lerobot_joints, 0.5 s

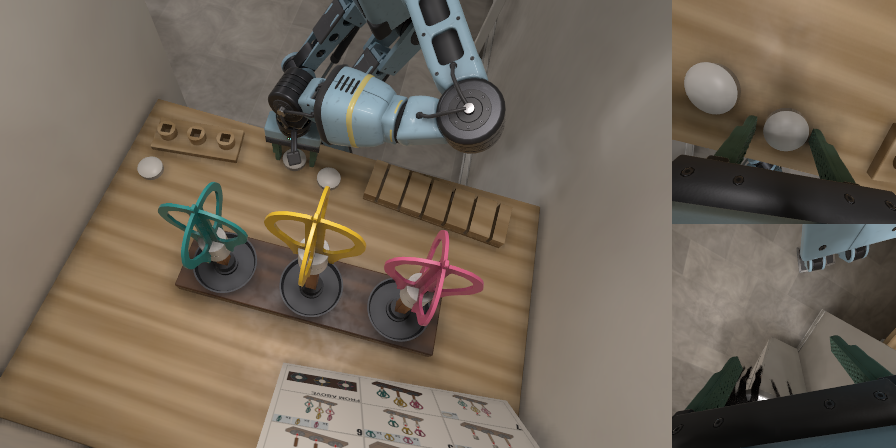R joints 47 115 21 135 -44 99 -131, 255 -338 399, 0 0 -100, 0 100 0, 110. L joints 38 80 -42 133 60 -75 -75, 304 364 14, 0 1 -100, 80 -60 0, 66. Torso joints 397. Base. Camera 489 826 834, -22 -32 -92, -90 43 7
{"right_j1.pos": 47.0, "right_j2.pos": 114.6, "right_j3.pos": 20.8, "right_j4.pos": 134.8, "right_j5.pos": -43.9, "right_j6.pos": 99.2, "right_j7.pos": -130.9, "right_grip.pos": 100, "left_j1.pos": 38.1, "left_j2.pos": 80.2, "left_j3.pos": -42.2, "left_j4.pos": 133.3, "left_j5.pos": 60.1, "left_j6.pos": -75.0, "left_j7.pos": -75.2, "left_grip.pos": 60, "t1.pos": 396.6, "forward.pos": 0.0, "left.pos": 0.0, "turn_left.pos": 0.0}

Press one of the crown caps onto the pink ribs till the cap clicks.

{"right_j1.pos": 47.1, "right_j2.pos": 114.5, "right_j3.pos": 20.7, "right_j4.pos": 134.8, "right_j5.pos": -43.9, "right_j6.pos": 99.3, "right_j7.pos": -130.9, "right_grip.pos": 100, "left_j1.pos": 38.8, "left_j2.pos": 81.3, "left_j3.pos": -41.4, "left_j4.pos": 134.3, "left_j5.pos": 61.8, "left_j6.pos": -75.6, "left_j7.pos": -75.1, "left_grip.pos": 37, "t1.pos": 396.6, "forward.pos": -0.1, "left.pos": 0.0, "turn_left.pos": 0.0}
